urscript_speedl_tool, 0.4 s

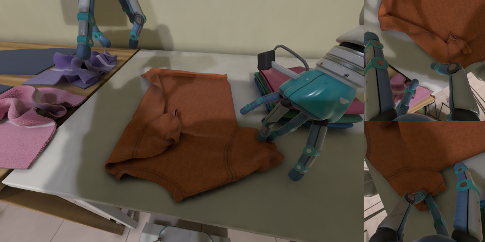R 159 208 161, -37 92 -7, 90 38 19, 0, tips 0 -3 124, 75 0 122, 0 9 125, -76 0 122. L -118 80 288, -1 100 0, 99 1 -15, 37, tips 0 25 123, 94 0 110, 0 -26 123, -95 0 109. Base. Head 9 46. Camera 239, 0 72 70, 100 0 0

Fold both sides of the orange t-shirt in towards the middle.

speedl(in_tool([0.000, 0.000, 0.000, 0.00, 0.00, 0.00]), a=5) # right
rq_move(255) # right
set_thumb([0.000, 0.000, 0.000]) # right
set_index([0.000, 0.000, 0.000]) # right
set_middle([0.000, 0.000, 0.000]) # right
set_ring([0.000, 0.000, 0.000]) # right
speedl(in_tool([0.013, 0.001, 0.003, 0.00, 0.00, -0.13]), a=5) # left
rq_move(164) # left
set_thumb([0.000, 0.009, 0.000]) # left
set_index([0.000, 0.000, 0.000]) # left
set_middle([0.000, -0.010, 0.000]) # left
set_ring([0.000, 0.000, 0.000]) # left
set_base([0.000, 0.000, 0.000])
set_head([0.00, 0.00])
